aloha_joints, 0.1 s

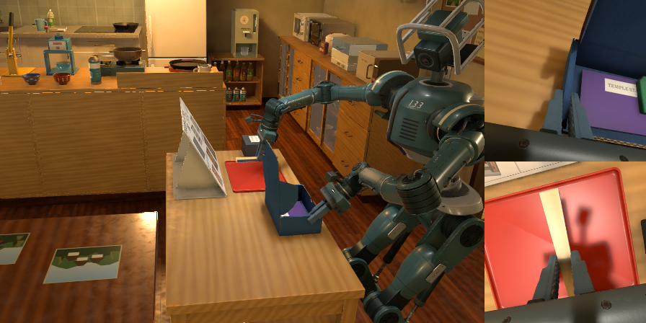R joints 68 60 -74 96 -110 76 36, 523 -331 157, 26 0 -96, 0 -100 0, 17. L joints 76 41 -109 128 -164 82 103, 445 129 138, 73 0 -68, 1 -100 0, 9. Torso joints 355. Base. Camera 864 1282 847, -15 -90 -40, -99 16 3
[1.326, 0.712, -1.899, 2.237, -2.858, 1.433, 1.794, 0.08, 1.188, 1.043, -1.290, 1.681, -1.924, 1.323, 0.632, 0.15, 0.355, 0.000, 0.000, 0.000]

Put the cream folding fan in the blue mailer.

[1.326, 0.711, -1.899, 2.235, -2.857, 1.434, 1.793, 0.06, 1.225, 1.074, -1.266, 1.814, -1.881, 1.396, 0.612, 0.10, 0.355, 0.000, 0.000, 0.000]
